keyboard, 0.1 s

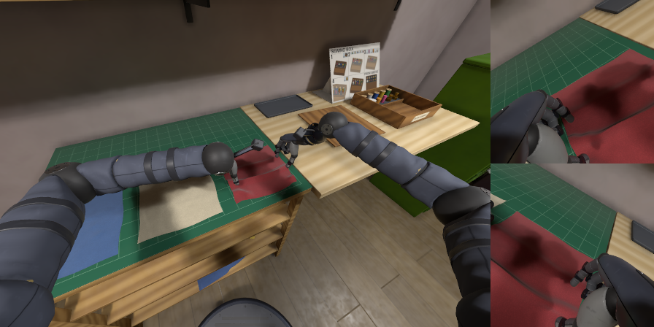R 142 455 475, -19 97 -13, -49 2 87, 31, tips 15 15 125, 15 79 126, 7 44 74, -10 40 66, -22 39 60. L -41 456 397, 22 97 6, 34 -2 -94, 32, tips 15 -14 124, 15 -80 126, 7 -44 74, -10 -40 66, -21 -39 60. Base. Head 0 45. Camera 1306, 0 71 71, 100 0 0

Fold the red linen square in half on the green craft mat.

R> a3 f1 w9 z6 thumb 0 1 0 index 0 -2 0 L> a3 w8 z6
